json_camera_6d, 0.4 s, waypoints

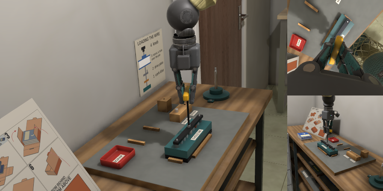R 125 -1 1047, 9 93 36, 98 -1 -22, 14. Base. Camera 568, -10 -93 -36
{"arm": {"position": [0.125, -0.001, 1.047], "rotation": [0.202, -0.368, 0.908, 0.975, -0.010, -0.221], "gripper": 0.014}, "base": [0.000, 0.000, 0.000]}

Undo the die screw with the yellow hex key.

{"arm": {"position": [0.126, 0.000, 1.048], "rotation": [-0.575, -0.241, 0.782, 0.814, -0.272, 0.514], "gripper": 0.000}, "base": [0.000, 0.000, 0.000]}
